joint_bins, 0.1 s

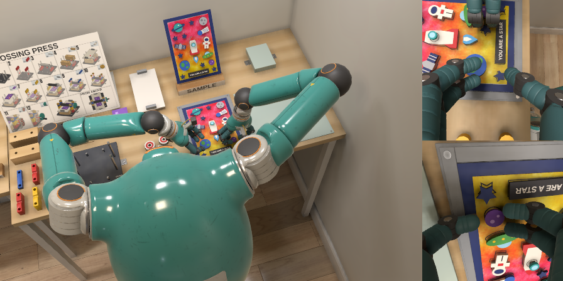R joints 83 84 -101 128 80 -50 -30, 327 -269 12, 0 16 -99, -3 99 16, 24, tips 0 -22 130, 12 18 131, -12 20 130. L joints 77 29 -75 116 -118 57 -77, 311 -141 77, 1 -58 -81, -100 0 0, 26, tips 0 22 145, 12 -21 146, -12 -21 147. Torso joints 473. Base. Camera -483 -23 1381, 52 -10 -85, -26 -96 -4

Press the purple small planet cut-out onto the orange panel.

128 128 128 128 128 128 128 53 128 128 128 128 128 128 128 128 128 128 128 128 128 128 128 128 54 128 128 128 128 128 128 128 128 128 128 128 128 128
